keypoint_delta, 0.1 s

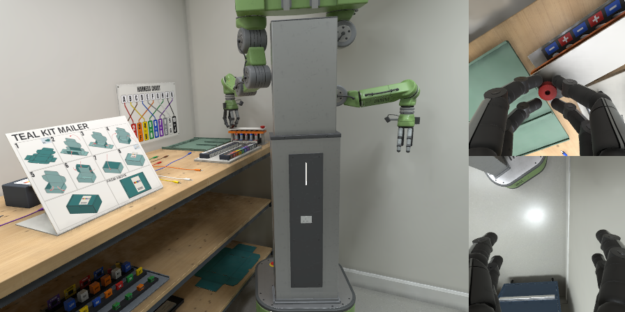R 761 333 1510, 0 100 0, 51 0 86, 126, tips 18 -74 147, 18 74 147, -18 74 147, -18 -74 147. L -30 257 1992, 0 100 0, 55 0 -83, 12, tips 19 14 146, 18 -14 146, -18 -14 146, -18 14 147. Base. Camera 370, -1 22 98, 100 5 0

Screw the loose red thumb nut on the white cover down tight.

L501500499513501511484501493t500500500i500500500m500499500r500500500 B500500500
